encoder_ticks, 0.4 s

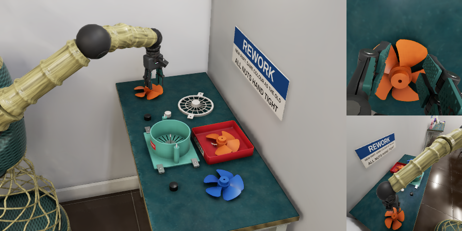R joints 127 11 47 85 -47 -67 -54, 809 27 78, 0 -1 -100, -97 -24 0, 50. Torso joints 463. Camera 319 -1510 1025, 29 76 -58, 93 -36 0
3491,2175,2583,3012,1515,1291,1429,50,463

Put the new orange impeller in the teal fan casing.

3492,2135,2594,3008,1533,1301,1458,50,463
